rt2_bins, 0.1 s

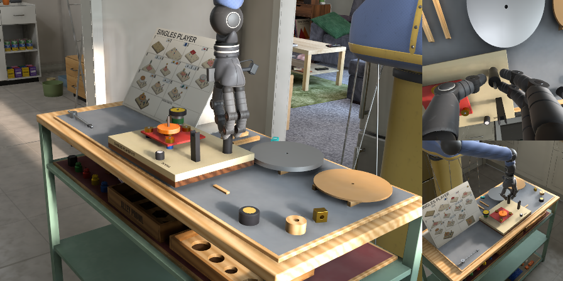R 727 -94 112, -2 4 -100, 26 97 3, 24, tips 0 -24 176, 15 24 178, -15 22 177. Base. Camera 1512 808 500, -60 -73 -33, -78 62 3

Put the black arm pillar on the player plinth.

0 127 128 134 126 126 128 213 128 128 128 128 128 128 128 128 128 128 128 128
